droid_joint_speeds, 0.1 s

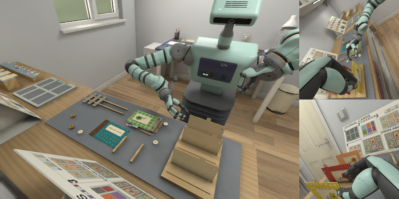R joints 51 68 -46 131 -160 30 -65, 487 -54 930, 1 94 -34, 100 0 2, 27, tips 12 19 104, 17 59 105, 4 59 106. L joints -4 134 47 127 148 -50 12, 384 127 1053, 0 0 -100, -54 84 0, 0, tips 12 -34 104, 18 -42 105, 4 -41 105. Torso joints 151. Base. Camera 979 37 1345, -72 -38 -58, -48 88 2

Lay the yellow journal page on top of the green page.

[-0.05, -0.21, 0.01, -0.06, -0.05, 0.13, -0.16, 0.68, 0.002, 0.025, -0.003, 0.000, -0.026, 0.000, 0.000, -0.030, 0.000, -0.04, 0.02, -0.01, 0.00, -0.03, 0.05, -0.02, 1.00, 0.000, 0.000, 0.000, 0.000, 0.000, 0.000, 0.000, 0.000, 0.000, 0.008, 0.000, 0.000, 0.00]
